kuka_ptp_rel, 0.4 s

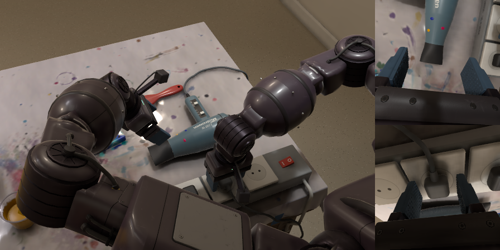R joints 114 20 -83 100 79 -83 -74, 530 165 76, 6 1 -100, 0 100 1, 56. L joints -52 134 65 92 145 -51 -80, 695 278 148, 0 -57 -82, -100 0 0, 84. Torso joints 110. Camera 46 494 936, 59 -28 -76, -40 -92 3

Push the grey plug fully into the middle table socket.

R: PTP_REL {A1 0.74, A2 0.29, A3 0.78, A4 0.60, A5 0.83, A6 -0.74, A7 0.28}
L: PTP_REL {A1 0.07, A2 -0.08, A3 -0.01, A4 0.12, A5 -0.06, A6 0.03, A7 0.07}
